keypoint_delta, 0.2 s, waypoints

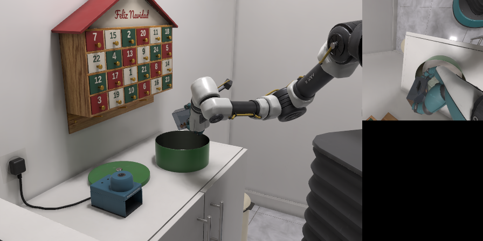R 38 352 1142, -44 21 87, 38 93 -3, 63, tips 15 7 125, 24 86 125, 6 86 125, -11 43 56, -22 42 51. Camera 515, 0 30 95, 100 -1 0

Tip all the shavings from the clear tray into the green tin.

R510507503484497482481465504t501515499i499491500m500493499r500500500l500500500
